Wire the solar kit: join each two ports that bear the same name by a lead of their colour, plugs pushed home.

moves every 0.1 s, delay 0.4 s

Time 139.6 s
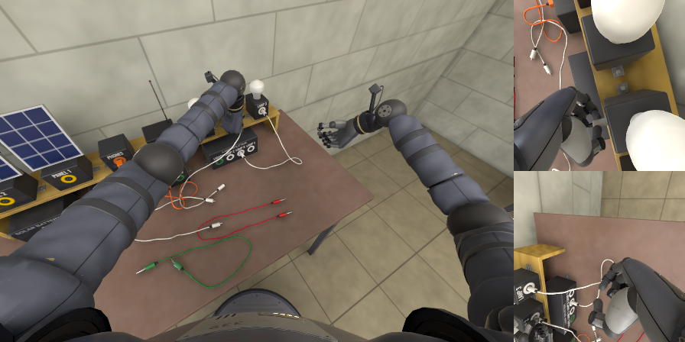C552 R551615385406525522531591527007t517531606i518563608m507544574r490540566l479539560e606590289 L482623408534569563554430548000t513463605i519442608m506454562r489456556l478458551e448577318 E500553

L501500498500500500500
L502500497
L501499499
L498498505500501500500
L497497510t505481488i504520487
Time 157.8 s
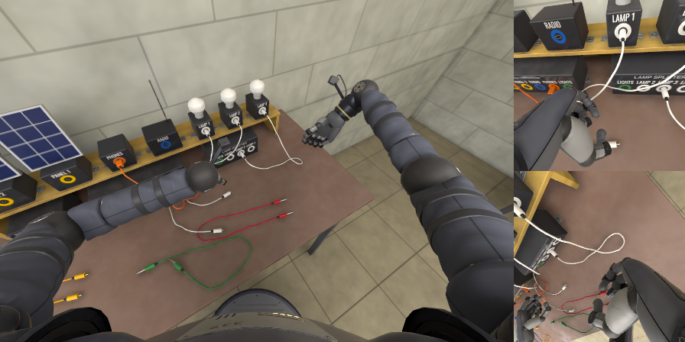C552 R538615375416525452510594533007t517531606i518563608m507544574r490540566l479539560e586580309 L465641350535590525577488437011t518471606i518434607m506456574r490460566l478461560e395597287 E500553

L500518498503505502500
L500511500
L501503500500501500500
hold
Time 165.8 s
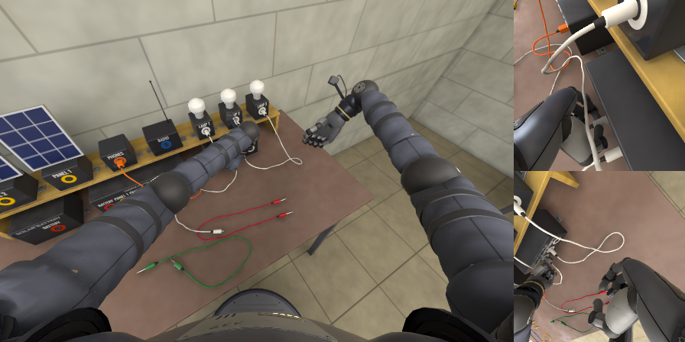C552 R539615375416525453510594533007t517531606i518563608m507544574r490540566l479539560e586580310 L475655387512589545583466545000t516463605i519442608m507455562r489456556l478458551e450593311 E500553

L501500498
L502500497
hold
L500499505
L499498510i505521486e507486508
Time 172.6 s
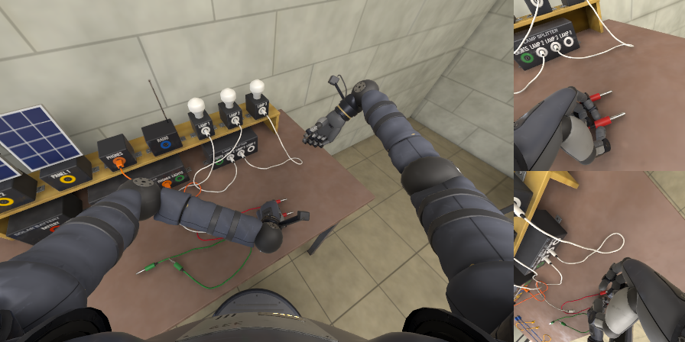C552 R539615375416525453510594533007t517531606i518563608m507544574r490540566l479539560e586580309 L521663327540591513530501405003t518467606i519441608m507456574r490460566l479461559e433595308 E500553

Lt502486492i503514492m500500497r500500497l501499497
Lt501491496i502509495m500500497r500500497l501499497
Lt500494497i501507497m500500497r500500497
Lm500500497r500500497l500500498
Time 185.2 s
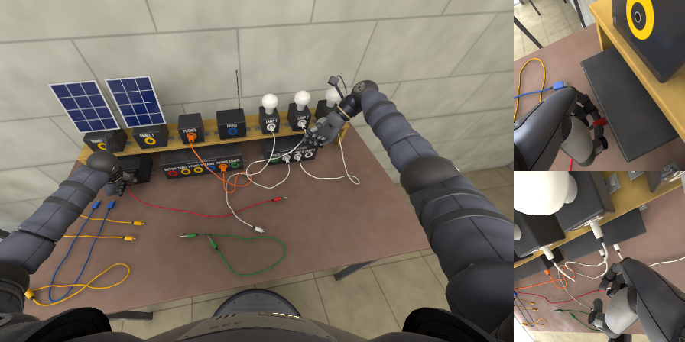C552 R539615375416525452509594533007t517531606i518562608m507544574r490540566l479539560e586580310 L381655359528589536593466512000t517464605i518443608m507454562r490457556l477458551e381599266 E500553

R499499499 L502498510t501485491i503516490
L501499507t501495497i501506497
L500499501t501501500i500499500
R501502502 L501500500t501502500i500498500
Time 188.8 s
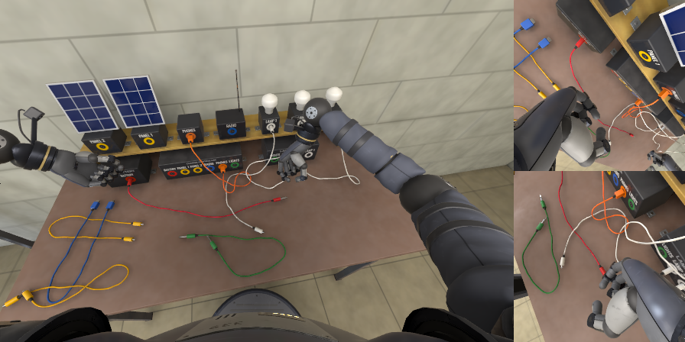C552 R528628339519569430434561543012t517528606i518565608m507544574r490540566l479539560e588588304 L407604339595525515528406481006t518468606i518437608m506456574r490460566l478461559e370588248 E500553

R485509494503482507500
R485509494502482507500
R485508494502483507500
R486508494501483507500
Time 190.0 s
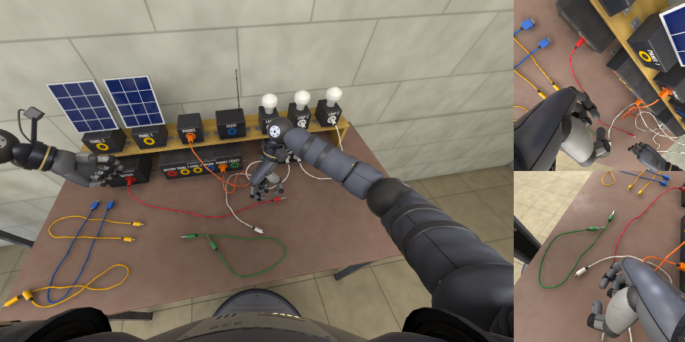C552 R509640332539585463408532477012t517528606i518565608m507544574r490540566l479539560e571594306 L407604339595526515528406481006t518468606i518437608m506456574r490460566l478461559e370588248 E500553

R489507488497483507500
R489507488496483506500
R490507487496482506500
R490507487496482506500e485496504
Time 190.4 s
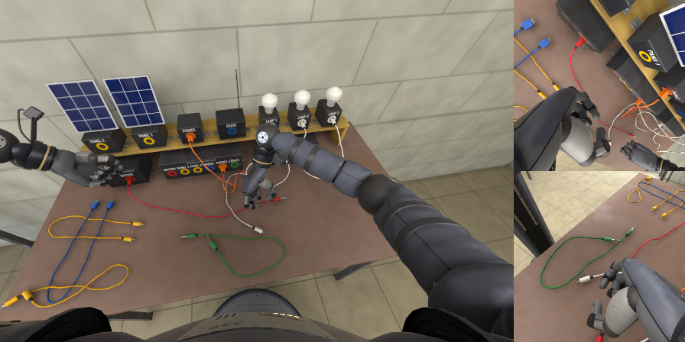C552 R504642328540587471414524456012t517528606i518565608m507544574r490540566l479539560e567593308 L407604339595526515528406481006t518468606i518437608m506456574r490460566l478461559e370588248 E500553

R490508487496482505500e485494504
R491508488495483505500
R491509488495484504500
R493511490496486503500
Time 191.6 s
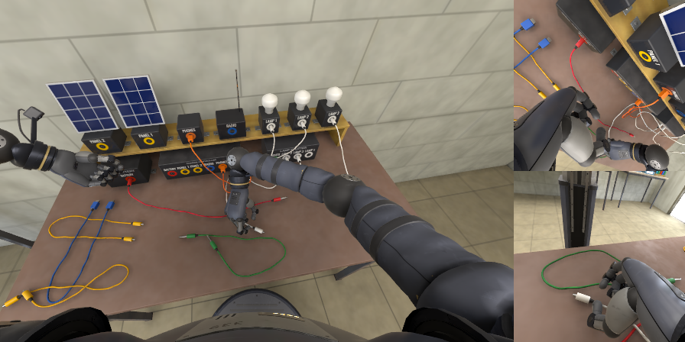C552 R495654316538590480453500412012t517528606i518565608m507544574r490540566l479539560e548594308 L407604339595526515528406481006t518468606i518437608m506456574r490460566l478461559e370588248 E500553

R510514496500497501500
R511516495501497501500
R508514496
R504510498
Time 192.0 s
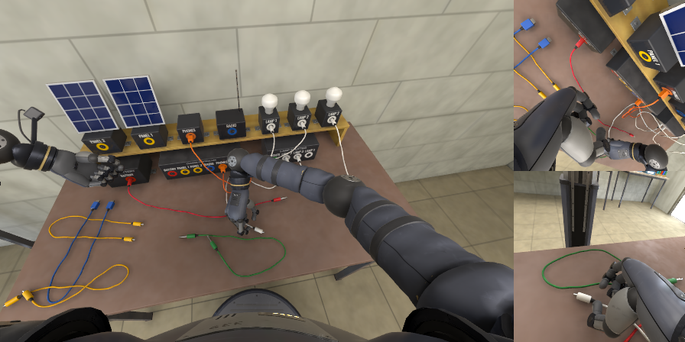C552 R496656316538590481455500411012t517528606i518565608m507544574r490540566l479539560e549595308 L407604339595525515528406481006t518468606i518437608m506456574r490460566l478461559e370588248 E500553

R502506499
R501504499
hold
hold
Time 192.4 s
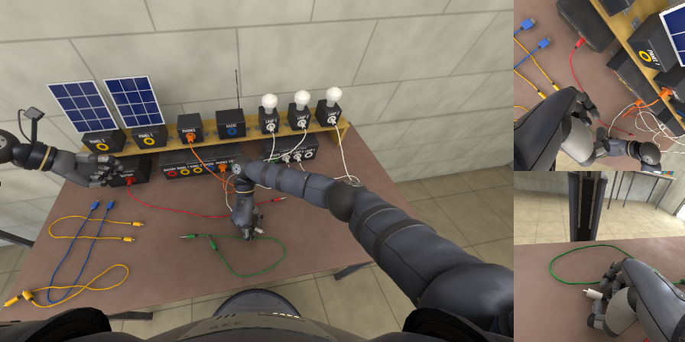C552 R499662315538591482457500410012t517528606i518565608m507544574r490540566l479539560e550597306 L407604339595526515528406481006t518468606i518437608m506456574r490460566l478461559e369588248 E500553

Rt500504500i500496500
Ri500495500
Rt500504500
Rt500503500i501495500
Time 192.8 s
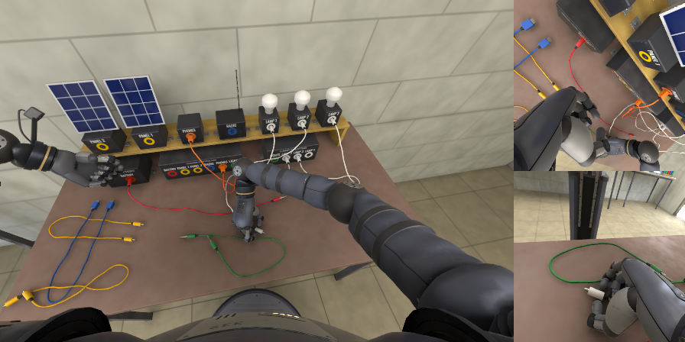C552 R500663314538591482457500410012t517528606i518565608m507544574r490540566l479539560e551597306 L407604339595525515528406481006t518468606i518437608m506456574r490460566l478461559e370588248 E500553

Ri501495500
Rt500502500i501495500
Rt500499500i500499499
Rt501507496i501492495m500500499r500500499l500500499
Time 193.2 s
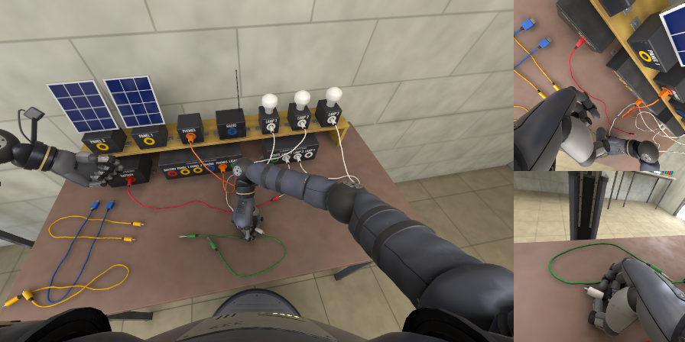C552 R500663314538591482457500410005t518532606i518561608m507544574r490540566l479539560e551597306 L407604339595525515528406481006t518468606i518437608m506456574r490460566l478461559e370588248 E500553

Rt502516491i503484490m500500497r500500497l500500497
Rt503521488i505480487l501500497
Ri504481488m500500497r500500497
Rt503520488m500500497r500500497l501501497
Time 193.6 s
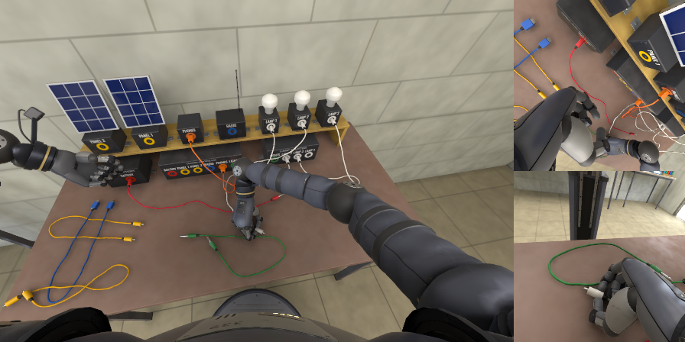C552 R500663314538591482457500410002t518534606i519558607m507544574r490540566l479539559e551597306 L407604339595525515528406481006t518468606i518437608m506456574r490460566l478461559e370588248 E500553

Rt503521487i505480486m500500497r500500497
Rm500500497r500500497l500500498
Ri505479486m500500497r500500497l500500498
R501499500
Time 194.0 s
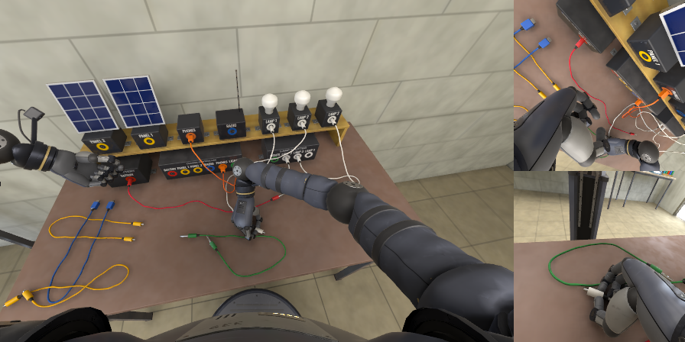C552 R500663314538591482457500410000t518535606i519557608m507544570r490540562l479539556e551597306 L407604339595525515528406481006t518468606i518437608m506456574r490460566l478461559e370588248 E500553

R501491500500501500500m500500497r500501498l500501498
R501480501500504499500
R501472502501510499500
R502468502502516499500t503522486i505479485m500501498r499501499l500501499
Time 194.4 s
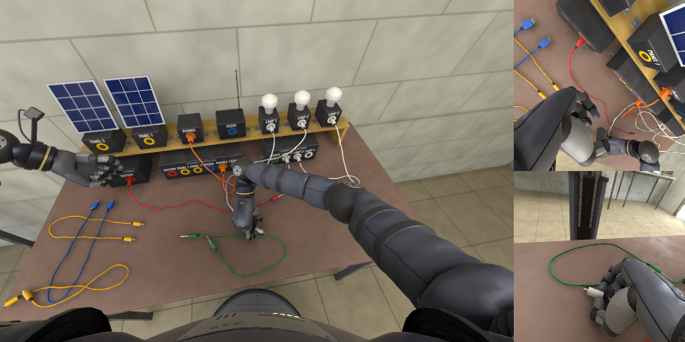C552 R500663314538591482457500410000t517535606i518557608m507544566r491540558l479540553e551597306 L407604339595525515528406481006t518468606i518437608m506456574r490460566l478461559e370588248 E500553

R504469503502519499500
R504472504501519499500e527493503
R504475504501519498500r500502499l500501500e525493502
R503476504501519498500e524494499
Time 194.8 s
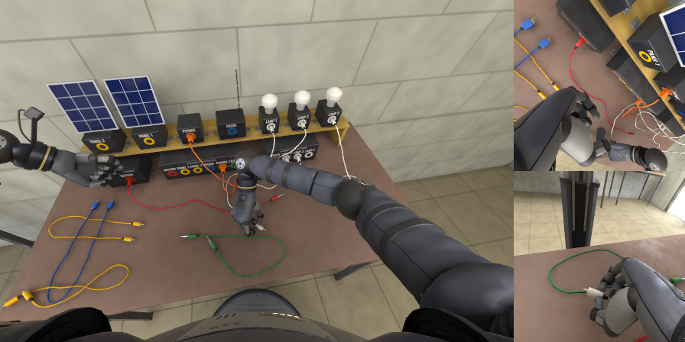C552 R500652315536591479445502417000t517535606i518557608m507544563r490541557l479541551e558595307 L407604339595525515528406481006t518468606i518437608m506456574r490460566l478461559e370588248 E500553

R503476503501520498500
R503475503501520498500
R504476503501519498500
R504476504501519498500
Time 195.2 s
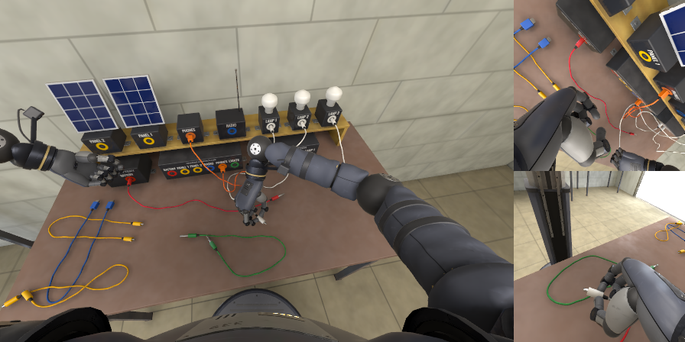C552 R501642316532591472426505433000t517535606i518557608m507545562r490542556l478542551e567593308 L407604339595525515528406481006t518468606i518437608m506456574r490460566l478461559e370588248 E500553

R504477504501519498500
R504477504501519498500
R506480506501519497500
R508482507500519497500
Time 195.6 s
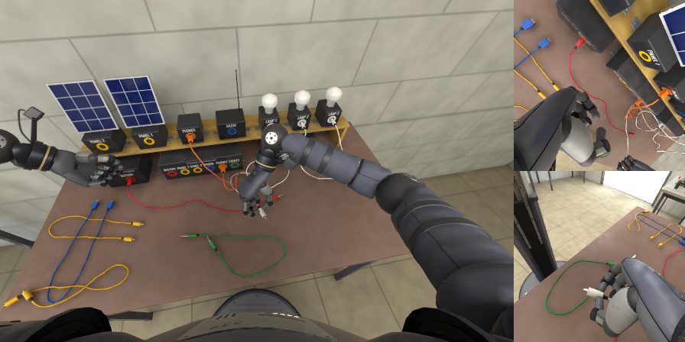C552 R502630317524590465408509461000t517535606i518557608m507545562r490543556l478542551e579590306 L407604339595525515528406481006t518468606i518437608m506456574r490460566l478461559e370588248 E500553

R509485509500519498500
R511488511500519498500
R513491512499519498500e520491494
R514494514499520498500e520492493
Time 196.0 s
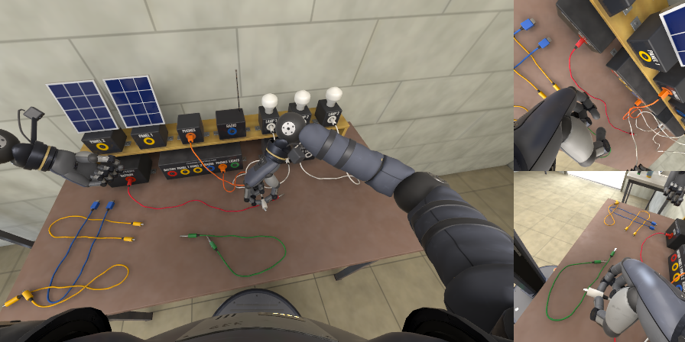C552 R505621320517590460402513488000t517535606i518557608m507545562r490543556l478542551e587587305 L407604339595525515528406481006t518468606i518437608m506456574r490460566l478461559e370588248 E500553

R516496516500520497500
R517498516500519497500
R518499517499519498500
R518500517499519498500
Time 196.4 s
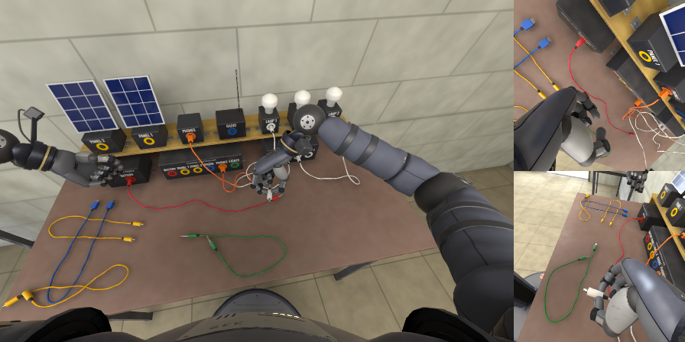C552 R510617325507589456403516517000t517535606i518557608m507545562r490543556l478542551e595584302 L407604339595525515528406481006t518468606i518437608m506456574r490460566l478461559e370588248 E500553

R519501518499519498500
R518500518499519498500
R518500518499519498500
R518500517499519498500
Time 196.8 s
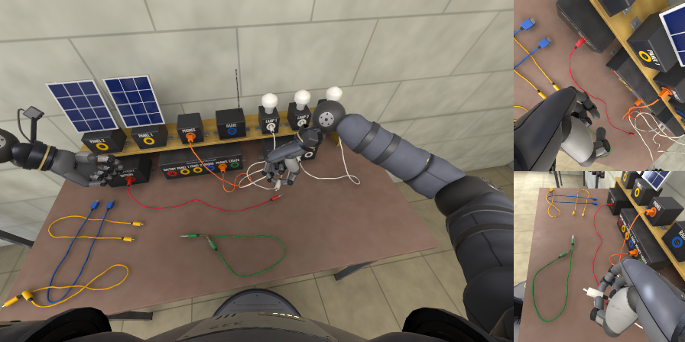C552 R516616331499589454411520541000t517535606i518557608m507545562r490543556l478542551e601583299 L407604339595525515528406481006t518468606i518437608m506456574r490460566l478461559e370588248 E500553

R518500517498519498500
R518500517498519498500
R518500517498519498500
R518500518498519498500
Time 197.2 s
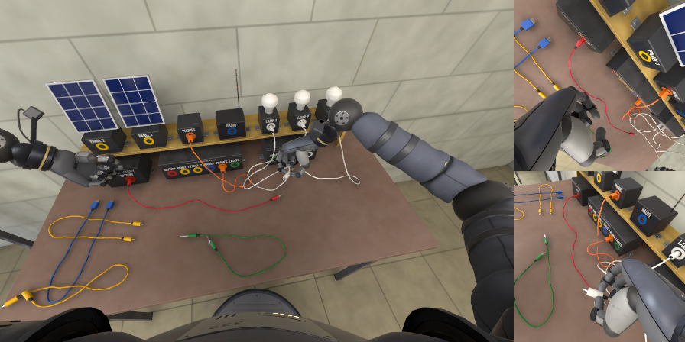C552 R523616339488588454427523564000t517535606i518557608m507545562r490543556l478542551e606581295 L407604339595525515528406481006t518468606i518437608m506456574r490460566l478461559e370587248 E500553

R518500517498519499500
R518500517499519499500
R518500517498520499500
R517500517498520499500
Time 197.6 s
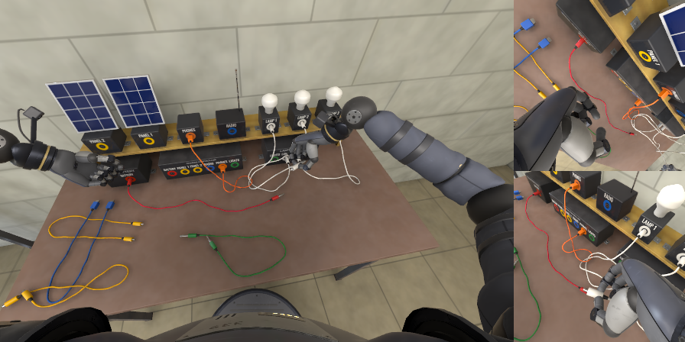C552 R532616347476587457451528583000t517535606i518557608m507545562r490543556l478542551e611579291 L407604339595526515528406481006t518468606i518437608m506456574r490460566l478461559e370588248 E500553

R518500517498519499500
R518500517498519499500e504493499
R517501517498519500500
R516502516498519500500
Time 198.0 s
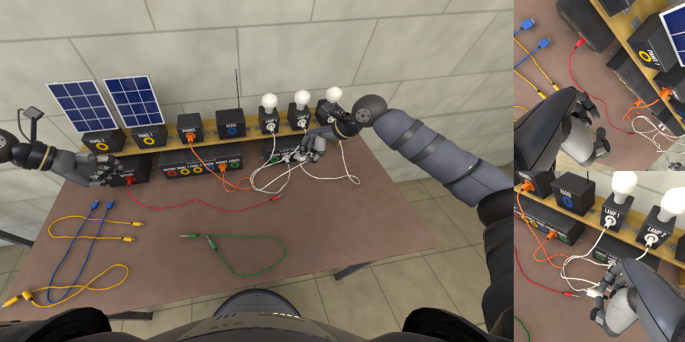C552 R539616355465586463478531593000t517535606i518557608m507545562r490543556l478542551e613578289 L407604339595526515528406481006t518468606i518437608m506456574r490460566l478461559e369588248 E500553

R515504514497519500500
R514506513497519500500
R512510511498519500500
R510513509498519500500
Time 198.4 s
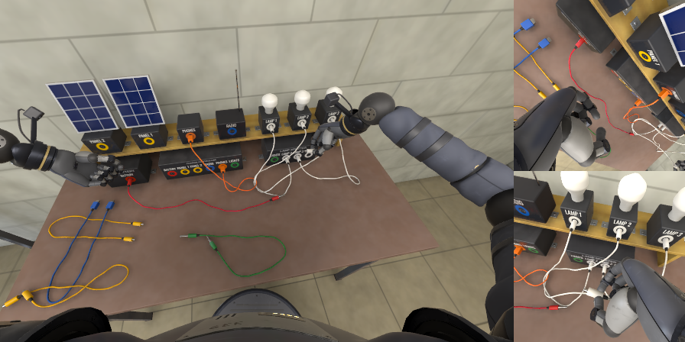C552 R546617363456585471505534594000t517535606i518557608m507545562r490543556l478542551e615576289 L407604339595526515528406481006t518468606i518437608m506456574r490460566l478461559e370588248 E500553

R507516507498519501500
R506519505498520501500
R505521504498520501500
R503523503498519501500
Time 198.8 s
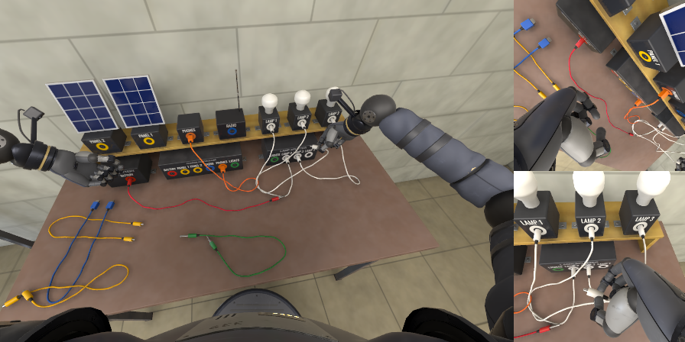C552 R551620367450584480528537589000t517535606i518557608m507545562r490543556l478542551e615577288 L407604339595526515528406481006t518468606i518437608m506456574r490460566l478461559e370588248 E500553

R503524502498519501500
R503524502498519501500
R503524502499519502500
R502524502499519502500
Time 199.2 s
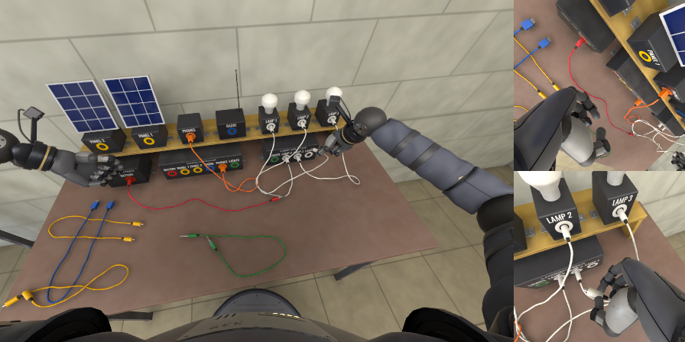C552 R553628370444583493551541576000t517535606i518557608m507545562r490543556l478542551e614581287 L407604339595526515528406481006t518468606i518437608m506456574r490460566l478461559e370588248 E500553

R502525502498520502500e492510500
R502524502498520502500
R503524503499519502500
R502523504500519502500
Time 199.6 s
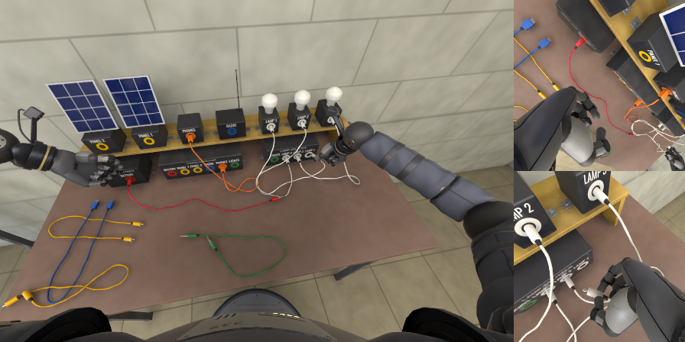C552 R554640372442581509571544555000t517535606i518557608m507545562r490543556l478542551e610588287 L407604339595526515528406481006t518468606i518437608m506456574r490460566l478461559e370588248 E500553

R501521506499518502500
R500518509499516502500
R498511513500512501500
R497504515500507501500
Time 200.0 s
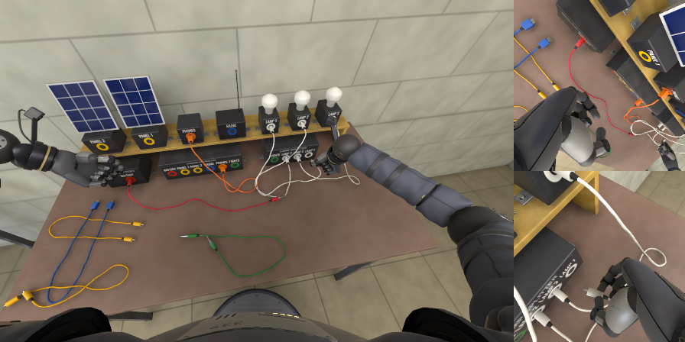C552 R555651374445579525582548531000t517535606i518557608m507545562r490543556l478542551e606593287 L407605339595526515528406481006t518468606i518437608m506456574r490460566l478461559e370588248 E500553

R498500511500503500500
R500500504500501500500
hold
hold
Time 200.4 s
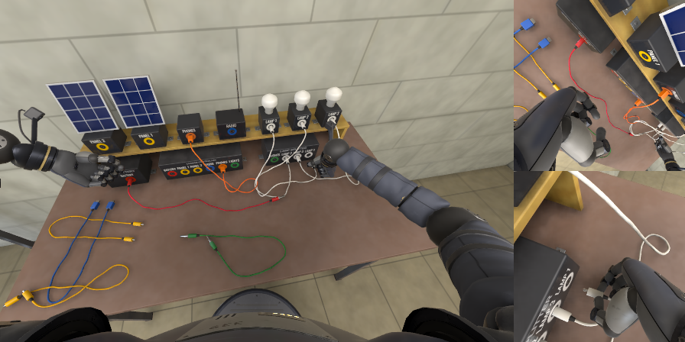C552 R555656379448578534585550516000t517535606i518557608m507545562r490543556l478542551e599596290 L407605339595526515528406481006t518468606i518437608m506456574r490460566l478461559e370588248 E500553

hold
R499499502500501500500
R499498505499501500500
R499497507499501500500
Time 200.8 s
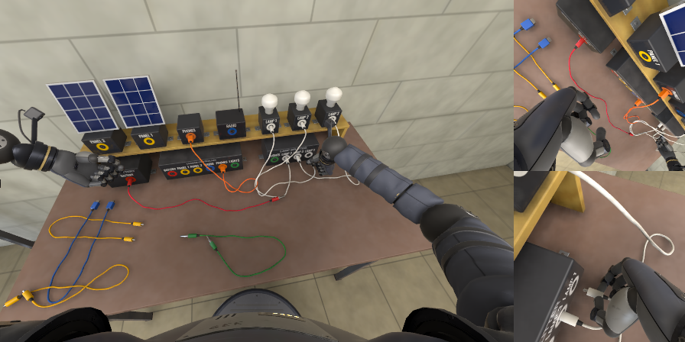C552 R555656381448578534585550515000t517535606i518557608m507545562r490543556l478542551e598596291 L407605339595526515528406481006t518468606i518437608m506456574r490460566l478461559e370588248 E500553

R500497507
R499499506
R499500506
R498500507
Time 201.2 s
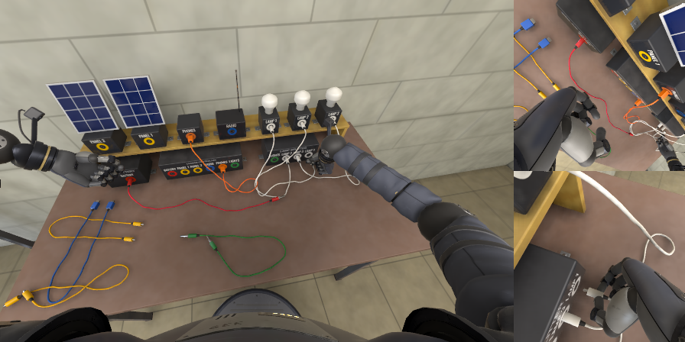C552 R555655382448579534585550513000t517535606i518557608m507545562r490543556l478542551e597596292 L407605339595526515528406481006t518468606i518437608m506456574r490460566l478461559e370588248 E500553

R497498508
R497498508500501499500
R496498508
R496498508
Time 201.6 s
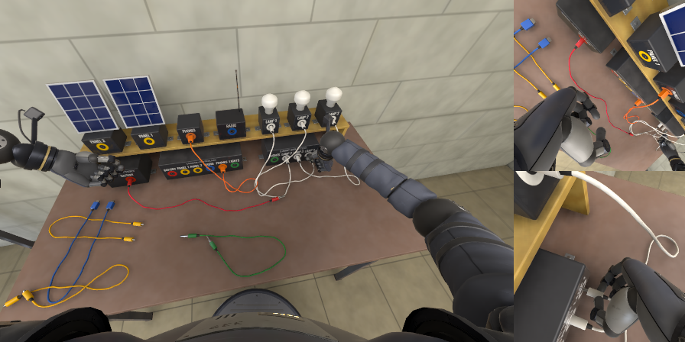C552 R554655385448579534585550513000t517535606i518557608m507545562r490543556l478542551e594596294 L407605339595526515528406481006t518468606i518437608m506456574r490460566l478461559e370588248 E500553

R496498508
R495497510
R494497511
R494497511501499501500
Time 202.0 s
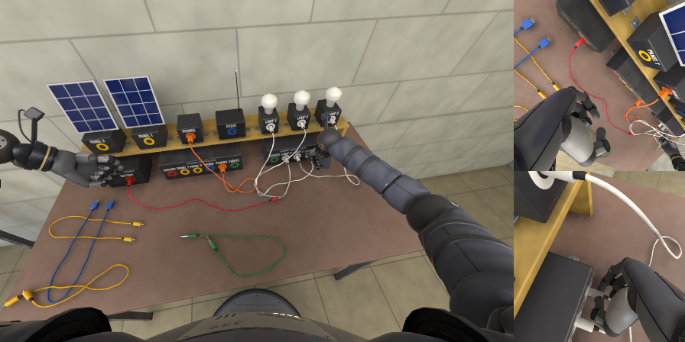C552 R554655387450580534586549512000t516536606i518557609m507545562r490543556l478542551e592595297 L407604339595526515528406481006t518468606i518437608m506456574r490460566l478461559e369588248 E500553

R494497511
L499502502
hold
hold
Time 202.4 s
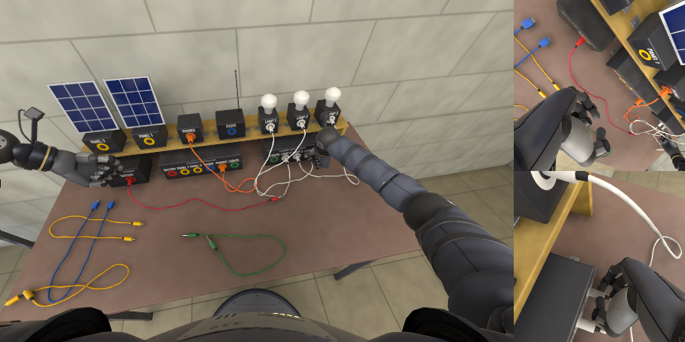C552 R553655389450580534586550511000t515536606i518557609m507545562r490543556l478542551e590595298 L407604340595526515528406481006t518468606i518437608m506456574r490460566l478461559e369588249 E500553

R497498503501499500500e503496502
R500499497500500500500 L499502504
R500500496 L499501503
R499499498
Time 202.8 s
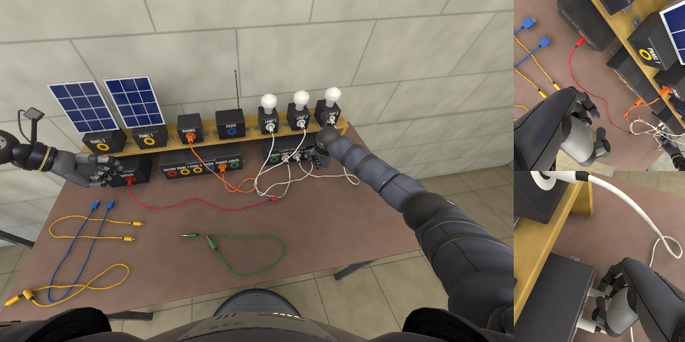C552 R553655389450579534586550511000t515536606i518557609m507545562r490543556l478542551e590595298 L407604339595526515528406481006t518468606i518437608m506456574r490460566l478461559e369588249 E500553

R497498504
R496497509t502517490i504483489 L501499500
R498498506t501506497i501493497
R500499501501500500500t501499500i500501500
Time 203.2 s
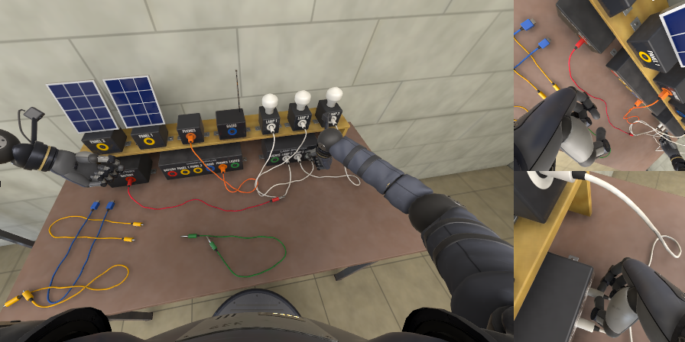C552 R554655386450579534586550511000t517536606i518557609m507545562r490543556l478542551e593595296 L407605339595526515528406481006t518468606i518437608m506456574r490460566l478461559e370588248 E500553

R499500499t502498500i500502500 L498502501
R499500500t501496500i500503499
Rt501496500i500503499 L500500499
Rt500497500
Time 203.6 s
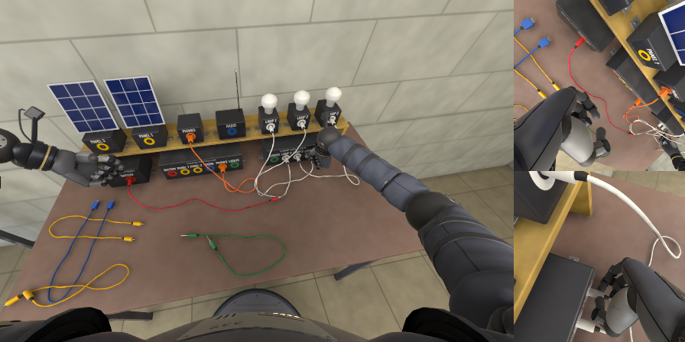C552 R554655388450580534586550511001t516536606i518558609m507545562r490543556l478542551e591595298 L407604340595526515528406481006t518468606i518437608m506456574r490460566l478461559e369588249 E500553

R501499498t500499500i499502500 L501500499
R503496491t500501500i500501500 L505501492501502503500
R504492481500499501500t500501500i500501500m500499504r500499504l501498502 L510502482502504506500
R506485469500498503500m500499506l500499503 L518504472503507509500
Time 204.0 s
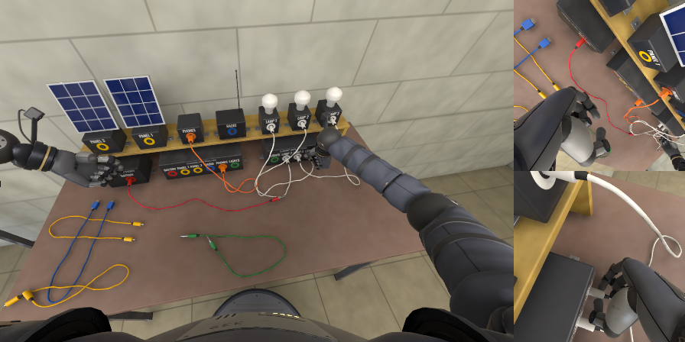C552 R554655387450579534586550511008t517531606i518562608m507545562r490543556l478542551e592595297 L407604339595526515528406481006t518468606i518437608m506456574r490460566l478461559e370588248 E500553

R507477462500497505500m500500506r500498507l501498505 L525507467504509512500t500503500i500497500
R505467466499494508500m499500506l500499504e536487477 L533510474505510513500
R502459474499491512500m499500506r500501503 L539513486505511513500t500503500
R499455484499489514500r500500502l500500502 L543516499506511513500
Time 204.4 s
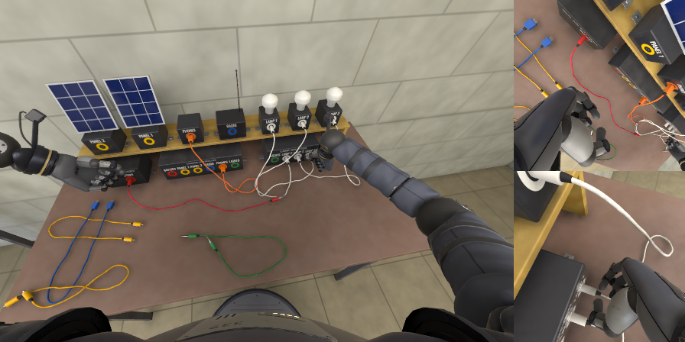C552 R555651379448579534585551512007t517531606i518563608m507544566r490542559l478541553e600595291 L412606332594533511534409477006t518468606i518437608m506456574r490460566l478461559e369587242 E500553

R497454491498488515500i500499499m500500502r500500502 L545517507507510513500
R496453494497487516500m500500501l500500502 L547518509507510513500e511515533
R497453493497487516500i500499500r500499501 L548518509508510512500e520526536
R497453493496488515500r500499501l501500501 L548518509509511512500
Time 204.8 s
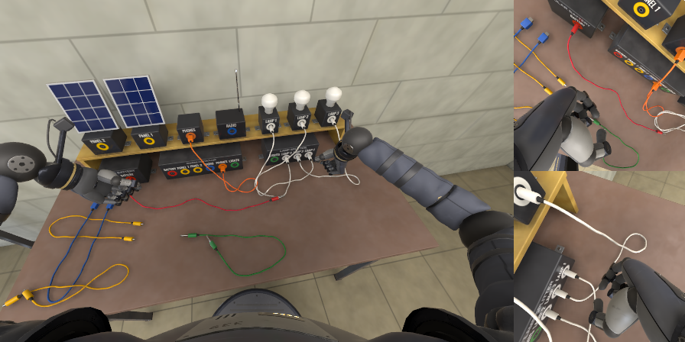C552 R555637368436571528577561519007t517531606i518563608m506544573r490541564l478540557e610590284 L425611325588548501545418465011t518471606i518434608m506456574r490460566l478461559e369587240 E500553

R496455493495488515500 L548518508509511512500
R495460495495488515500 L548517509509510511500
R493469496495488514500 L548518509510510510500
R489487500495489513500 L548518509510510510500
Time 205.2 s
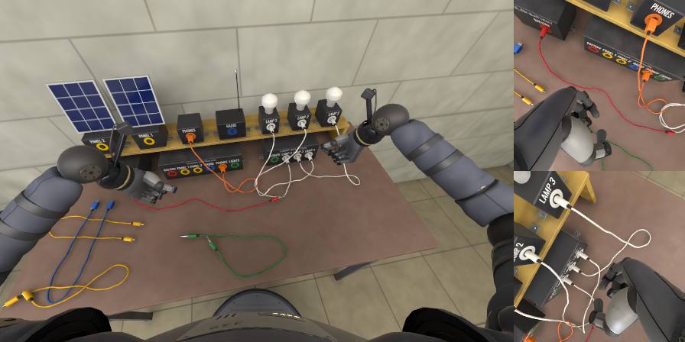C552 R553614364416553510554579529007t517532606i518563608m506544574r490540566l478540559e617583281 L447620328575566494553434446011t518472606i518434608m506456574r490460566l478461559e376595256 E500553

R487503503495491512500 L548518509511510510500
R488512505496493509500 L547518509511510510500
R490513504497495505500 L547518508512510509500
R494508502498498502500 L548518508512510508500
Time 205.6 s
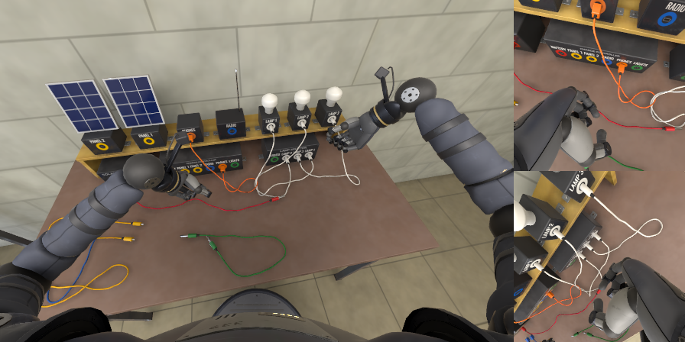C552 R549600362407535492531590530007t517532606i518563608m506544574r490540566l479540559e615581285 L468629332563578494552452430011t518472606i518434608m506456574r490460566l478461559e391606270 E500553

L548518508512510508500e535509516
L547519509513510508500e533507515
R500501500500500500500 L545520510513510507500e531506511
R500501500 L537523510512509505500e526506506
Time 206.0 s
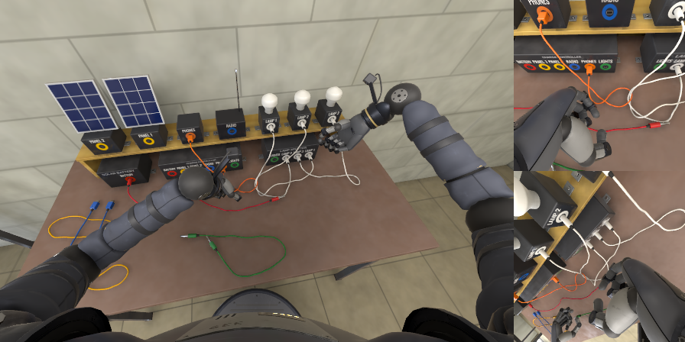C552 R545604363405526483520594528007t517532606i518563608m506544574r490540566l479540559e611585288 L488637335551586499546472416011t518472606i518434608m506456574r490460566l478461559e407613278 E500553

L527525510510508504500e518505502
L514525506507505502500e509504498
L504520502504502501500
L499511500
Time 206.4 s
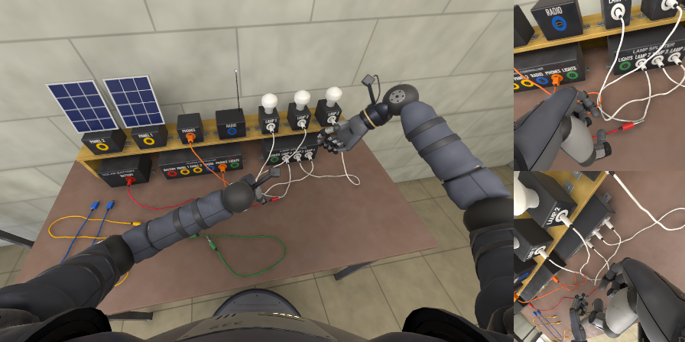C552 R545604363405525483520594528007t517532606i518563608m506544574r490540566l479540559e610585288 L505645339543590507535491407011t518472606i518434608m506456574r490460566l478461559e418616282 E500553

L499504500
hold
hold
L502505501500499500500t500499500i500501499
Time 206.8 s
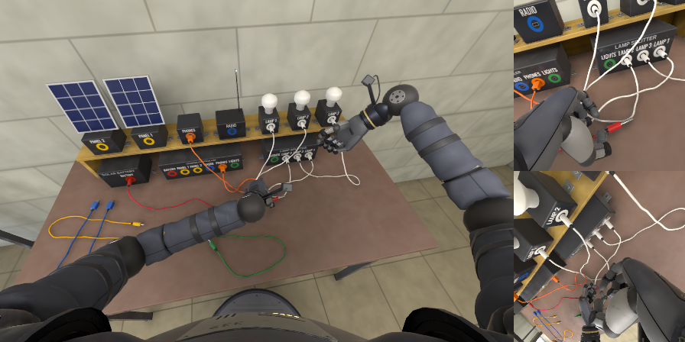C552 R545604363405526483520594528007t517532606i518563608m506544574r490540566l479540559e611585288 L511654342540591513529500404011t518472606i518434608m506456574r490460566l478461559e423617282 E500553

L505510501500497500500t500497499i500503498m500500499
L508514501499497500500t500498500i500502500m500501500
L508516501499497500500t500497499i500503499m500500499
L506514501500498500500t501495498i501505498m500500497r500500497l501500497
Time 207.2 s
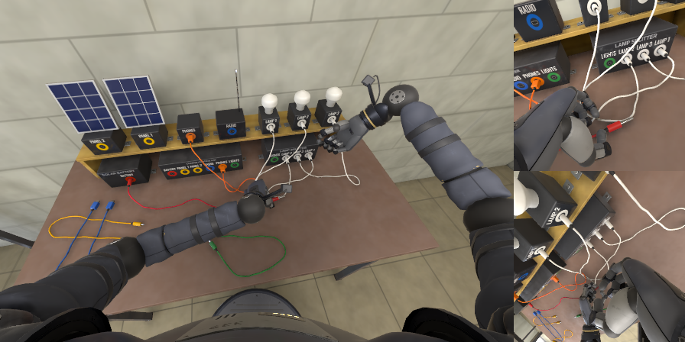C552 R545604363405526483520594528007t517532606i518563608m506544574r490540566l479540559e611585288 L511655342540591513530500405011t518472606i518435608m506456574r490460566l478461559e424618282 E500553

L504510501t500500499i500501500m500500501r500501500l501500500
L502506501t500502501i500498502m500500502r500500501l500500501
L501503500i499496503
L501502500i499496502
